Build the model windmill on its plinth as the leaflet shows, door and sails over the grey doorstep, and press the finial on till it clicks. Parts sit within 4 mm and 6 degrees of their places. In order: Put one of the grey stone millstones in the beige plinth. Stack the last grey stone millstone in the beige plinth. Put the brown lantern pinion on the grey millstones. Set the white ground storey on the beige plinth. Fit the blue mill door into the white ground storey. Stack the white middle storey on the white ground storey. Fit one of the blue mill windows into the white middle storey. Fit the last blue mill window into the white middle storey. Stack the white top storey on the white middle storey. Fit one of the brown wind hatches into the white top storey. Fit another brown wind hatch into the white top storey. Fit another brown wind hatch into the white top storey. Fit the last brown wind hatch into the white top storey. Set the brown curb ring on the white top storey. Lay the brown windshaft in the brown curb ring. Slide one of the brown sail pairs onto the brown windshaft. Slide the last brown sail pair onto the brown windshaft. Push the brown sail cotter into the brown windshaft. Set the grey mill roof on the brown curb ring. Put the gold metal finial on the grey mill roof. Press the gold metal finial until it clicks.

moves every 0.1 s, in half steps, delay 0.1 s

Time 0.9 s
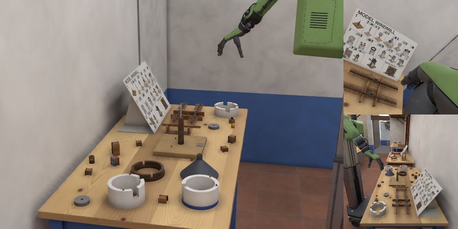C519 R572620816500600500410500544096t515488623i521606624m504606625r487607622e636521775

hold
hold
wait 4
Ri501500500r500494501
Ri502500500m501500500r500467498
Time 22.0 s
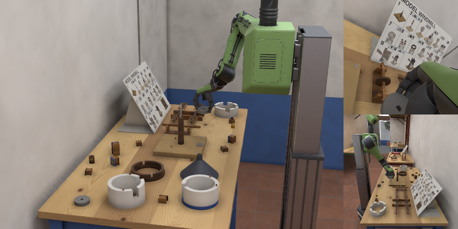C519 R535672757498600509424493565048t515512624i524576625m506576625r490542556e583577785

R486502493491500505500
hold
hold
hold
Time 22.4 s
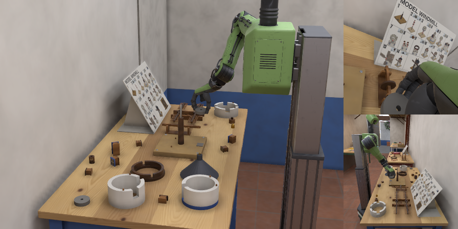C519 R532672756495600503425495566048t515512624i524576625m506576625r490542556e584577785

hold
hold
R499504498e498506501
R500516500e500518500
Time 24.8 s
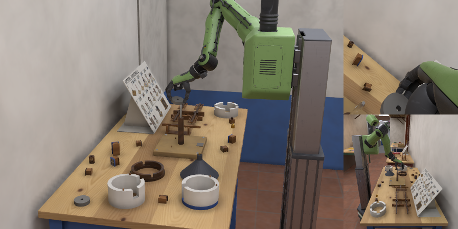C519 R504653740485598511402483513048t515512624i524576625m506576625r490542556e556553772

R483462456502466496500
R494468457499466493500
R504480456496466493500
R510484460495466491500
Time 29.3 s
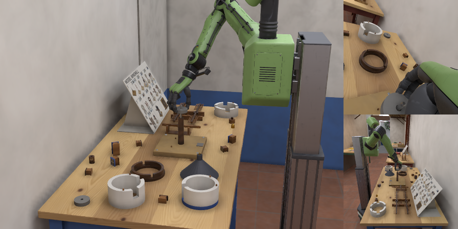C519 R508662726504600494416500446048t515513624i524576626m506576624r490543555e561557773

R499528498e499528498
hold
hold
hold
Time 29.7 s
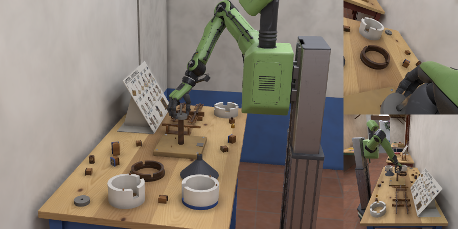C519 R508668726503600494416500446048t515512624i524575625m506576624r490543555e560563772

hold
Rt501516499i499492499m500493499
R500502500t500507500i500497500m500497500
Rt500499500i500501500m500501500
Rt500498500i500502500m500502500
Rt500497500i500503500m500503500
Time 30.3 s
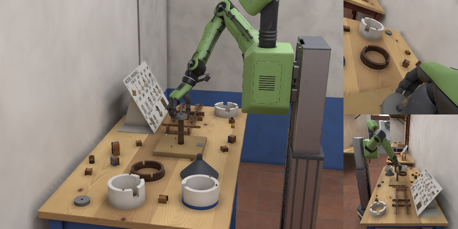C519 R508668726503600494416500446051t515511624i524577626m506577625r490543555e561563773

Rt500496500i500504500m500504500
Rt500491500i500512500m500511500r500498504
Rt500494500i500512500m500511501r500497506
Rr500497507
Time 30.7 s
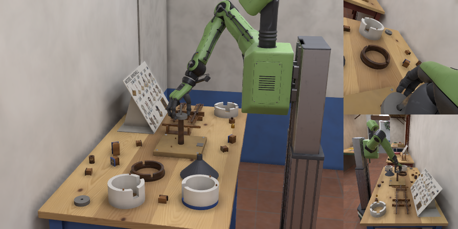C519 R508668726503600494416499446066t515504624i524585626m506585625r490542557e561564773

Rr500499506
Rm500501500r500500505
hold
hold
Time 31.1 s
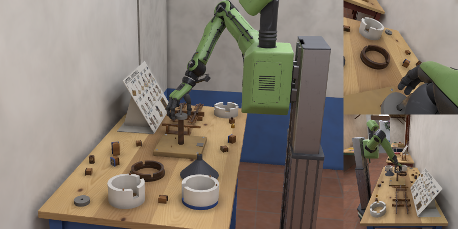C519 R508668726503600494416499446073t515503624i524591626m506590626r490540565e561564773

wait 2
R497496500
R495488497500498500500
R490478495499496498500
R486468493497496497500
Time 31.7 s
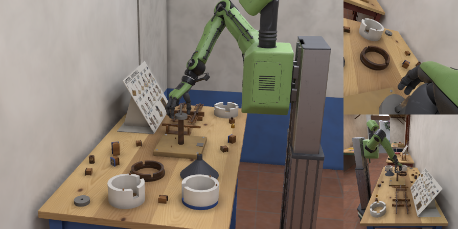C519 R507667726504600494417499445073t515503624i524591626m506590625r490540566e560563772

R485462495496494495500
R488464495495494497500
R493476498
R499490498499500498500
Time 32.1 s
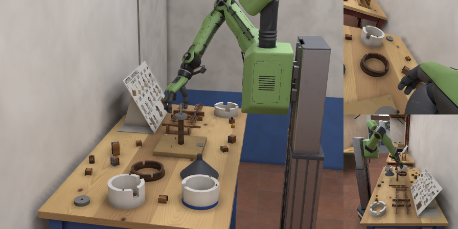C519 R504659724506599491419500442073t515503624i524591626m506590625r490540566e560556769

R500498500
hold
R498500501t500499500i500501500m500502500
R491498514499500498500
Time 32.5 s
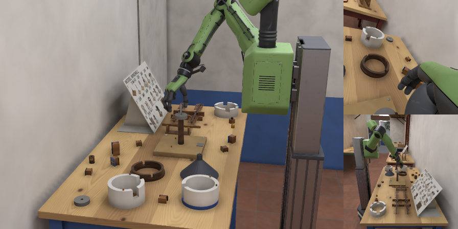C519 R504659724507599491419500442073t515502624i524591626m506590625r490540566e560555768

R478494530496504498500m500501500
R463482546496508498500
R453468559493510498500
R450454565493512498500
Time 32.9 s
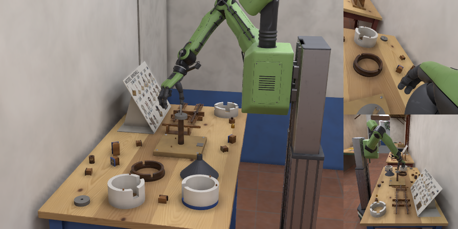C519 R498656732508599488417500445075t515502624i524592626m506592625r490540566e560556768

R452448566493514501500
R456448568494516500500
R460448570496516498500
R464452568497516500500
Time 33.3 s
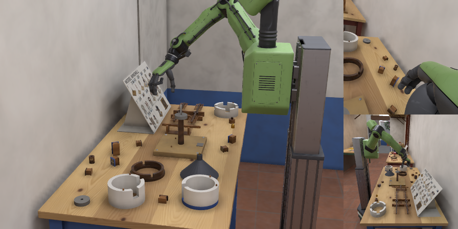C519 R488645746507598482411498454075t515502624i524592626m506592625r490540566e563555769

R470458563499514498500
R477468549500512500500
R484478533500508500500
R492486518500504500500
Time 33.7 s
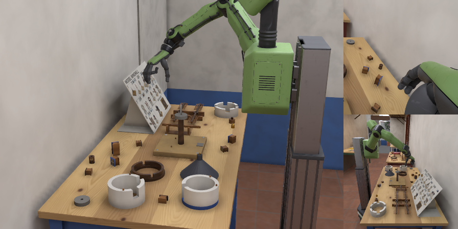C519 R482637758505598480407498463075t515502624i524592626m506592625r490540566e562554768

hold
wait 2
B500500501
B500500507
B500500515
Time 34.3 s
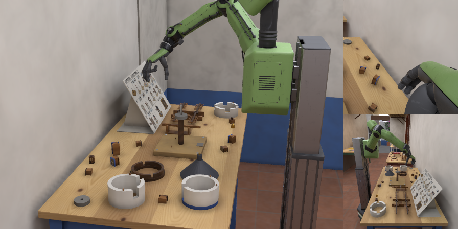C519 R481635759505598480407498464075t515502624i524592626m506592625r490540566e562554768

B500500525
R497500497 B500500534
B500500542
B500500549
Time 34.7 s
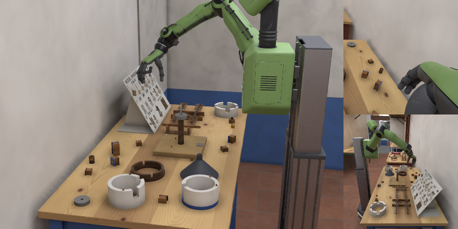C519 R475635751507598480409498458075t515502624i524592626m506592625r490540566e555554765

B500500556
R499500498 B500500563
B500500569
B500500573
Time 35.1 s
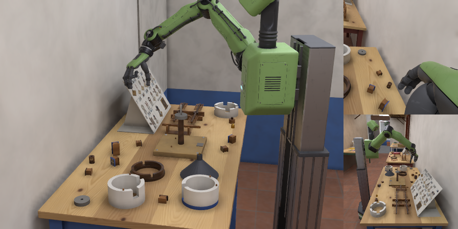C519 R460635730510598482417498444075t515502624i524592626m506592625r490540566e537554757

B499500577
R501500497 B499500580
B500500582
B500500583
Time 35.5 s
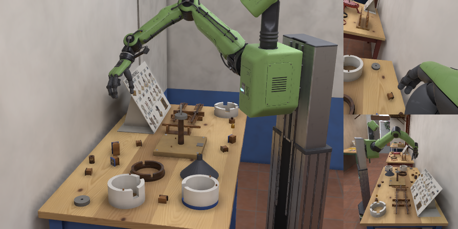C519 R447636697514598484432498426075t515502624i524592626m506592625r490540566e515554741

B500500583
B499500582
B499500580
B500500577
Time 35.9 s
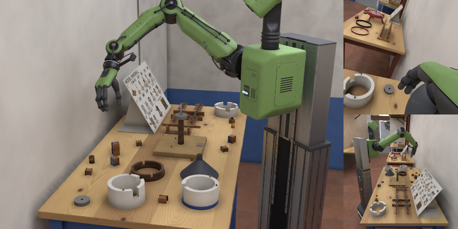C519 R441636659517598488453498412075t515502624i524592626m506592625r490540566e497554718

B500500573
B500500567
B500500561
B500500555
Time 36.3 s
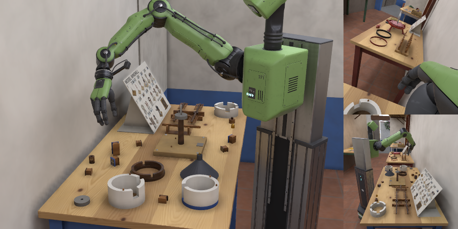C519 R444636624519598492473498404075t515502624i524592626m506592625r490540566e485554695

B499500548
B499500540
R499500502 B500500531
B500500523
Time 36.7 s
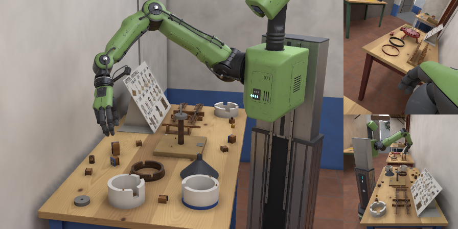C519 R451636602520598495487498401075t515502624i524592626m506592625r490540566e481554678

B500500514
R497500501
hold
hold
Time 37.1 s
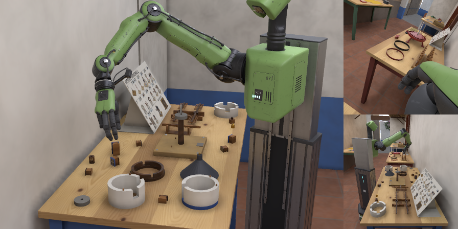C519 R453636596520598496492498400075t515502624i524592626m506592625r490540566e480554672

hold
hold
hold
R500504500
R500512500e500512500
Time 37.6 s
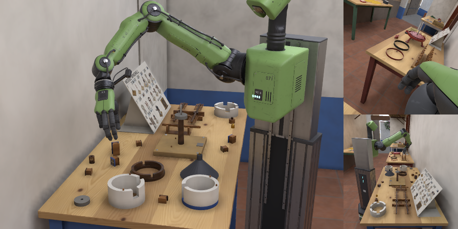C519 R453636596520598496492498400075t515502624i524592626m506592625r490540566e480554673

R500524500e500526500
R501536498e500538500
R501546498e500544500
R500556500e498548499
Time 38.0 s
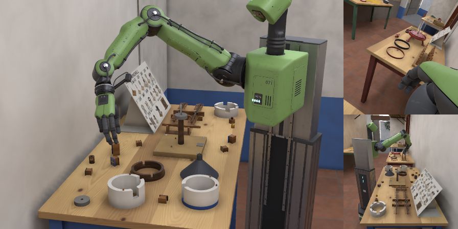C519 R453641596520598496492498400075t515502624i524592626m506592625r490540566e480559673

R498556499e496548498
R499550497e498546499
R501546498e500544500
R501544498e500544500
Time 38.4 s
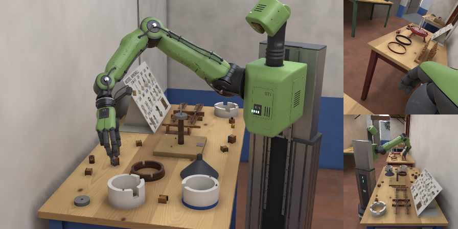C519 R453652596520598496492498400075t515502624i524592626m506592625r490540566e479570672

R499544497e500544500
R499546497e500544500
R498546499e500546500
R500546500e500544500
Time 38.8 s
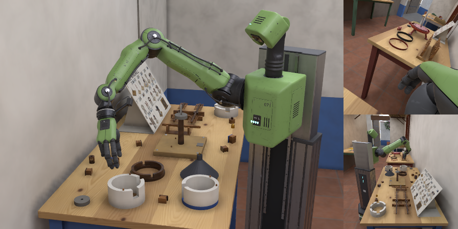C519 R453662596520598496492498400075t515502624i524592626m506592625r490540566e479580672

R501546498e500544500
R501544498e500544500
R499540497e502542501
R499530497e502538501
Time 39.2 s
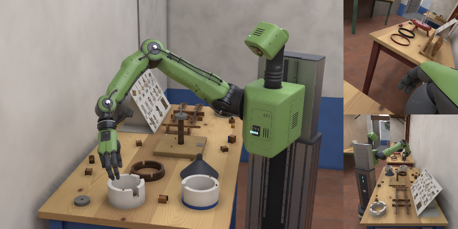C519 R453672596520598496492498400075t515502624i524592626m506592625r490540566e479590673

R500518500
hold
hold
hold
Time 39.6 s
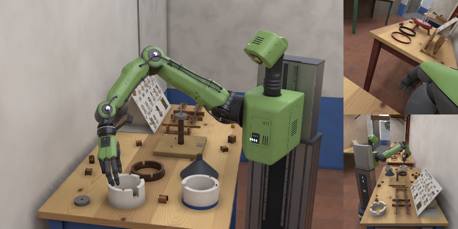C519 R452676596520598496492498400075t515502624i524592626m506592625r490540566e480595673

hold
R497500492503506499500
R491498485504514500500
R472502479504522506500
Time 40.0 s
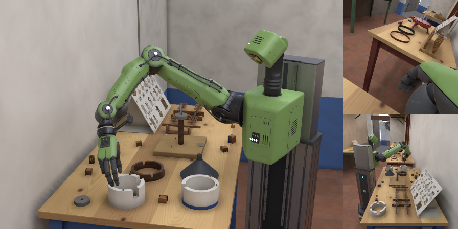C519 R452676595521598497489499401075t515502624i524592626m506592625r490540566e480595672

R450512481504524511500
R430526490504522517500
R421536501502518520500
R421544516505512519500
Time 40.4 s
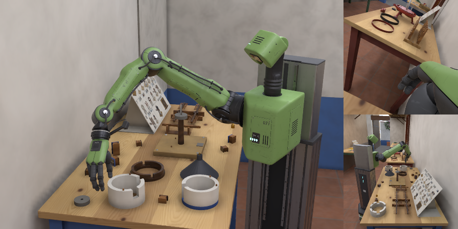C519 R440680592511599497473500404075t515502624i524592626m506592625r490540566e480595666

R426548531504508517500
R434550543503510512500
R440550553502512505500
R449542552500518500500
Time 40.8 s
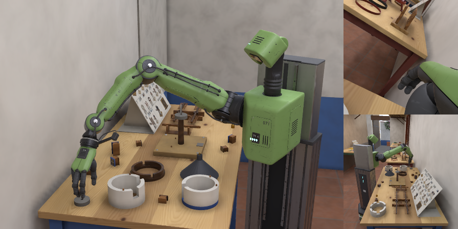C519 R424690599501600499466499406075t515502624i524592626m506592625r490540566e475602665

R461532544497520497500
R474520530497518497500
R484510517496512498500
R491504507498506499500
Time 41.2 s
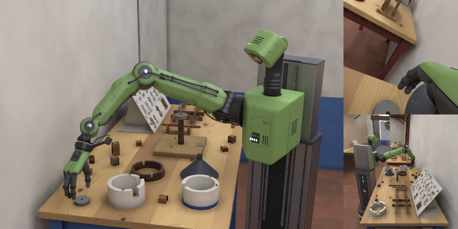C519 R417696608503600497454498411075t515502624i524592626m506592625r490540566e473609669

R497500501
R501500498
hold
R501502498
R506510496500502500500
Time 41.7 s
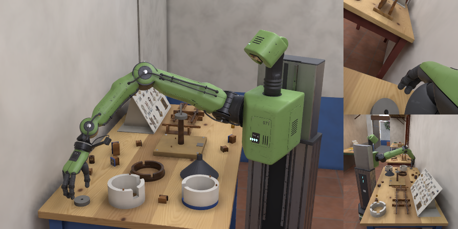C519 R416696608503600496452498412075t515502624i524592626m506592625r490540566e472609669

R511520494502502501500
R511530494503504503500
R509534495505504504500
R505530498506504502500
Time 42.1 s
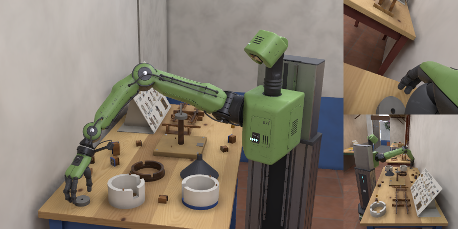C519 R418701607501600498450499413075t515502624i524592626m506592625r490540566e472610668

R503520499
R503510499502502501500
hold
hold
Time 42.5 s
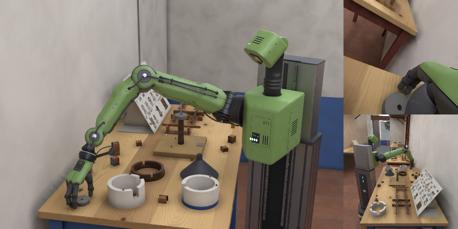C519 R419705607500600500448500414075t515502624i524592626m506592625r490540566e472611665

hold
Rt500505500i500496500m500495500
hold
Rt500505500m500495500
Rt500505500i500496500m500495500
Rt500505500m500495500
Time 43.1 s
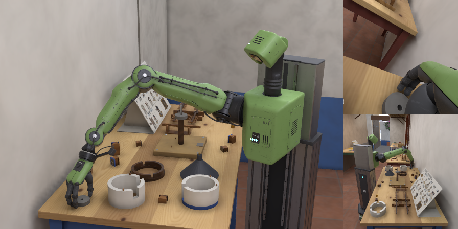C519 R419705607500600500448500414066t515506624i524588626m506587626r490540566e472611665

Rt500505500i500496500m500495500
Rt500505500i500496500m500495500
Rt500504500i500496500m500495500
Rt500504500i500495500m500495500
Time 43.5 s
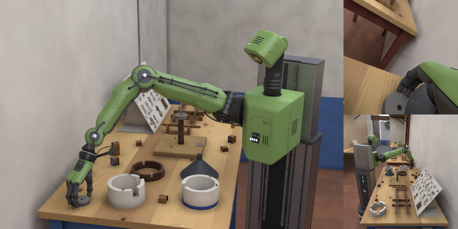C519 R418705607500600500448500414055t515512624i524584626m506581626r490540566e472611665

Rt500499500i500495500m500499500
Ri500495500
R500500500i500494500
Rt500504500i499498499m500498499
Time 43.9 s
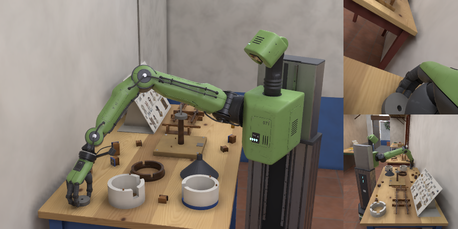C519 R418705607500600500448500414052t515512624i524578626m506579626r490540566e472611665

Rt500512499i499497499m500495499r500500498
Rt501519498i499494499m500492498r500500497
Rt501519497i499492499m500491498
Ri499490499m500490498r500500497
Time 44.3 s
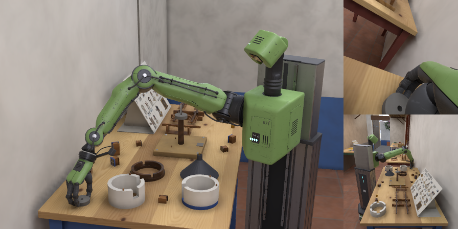C519 R418705607500600500448500414049t515514624i524577625m506578625r490540564e472611665

Rr500500497
hold
Rr500500497
hold
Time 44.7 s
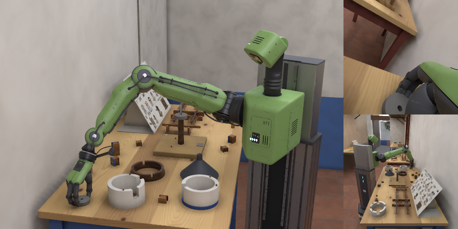C519 R418705607500600500448500414048t515514624i524577625m506578625r490540561e472611665

R500496500
R500488500r500501498e501490503
R500476500e499476502
R502464501e499464502
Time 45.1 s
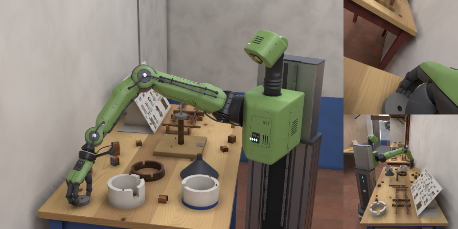C519 R418704607500600500448500414048t515514624i524577625m506578625r490541558e472610666

R502454501t501518498r500501499e501456503
R502444501e502452505
R500442500e501452507
R502446501t501519497r500501499e500454504
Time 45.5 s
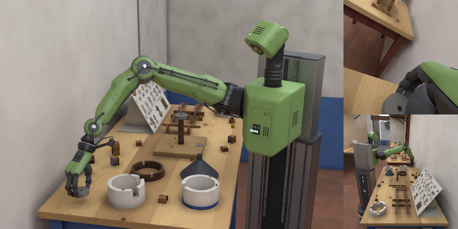C519 R418695607500600500449500414048t515514624i524576625m506577625r490542557e472601666

R502450501e501454503
R502452501e499456502
R502454501e500456500
R502454501e500456500
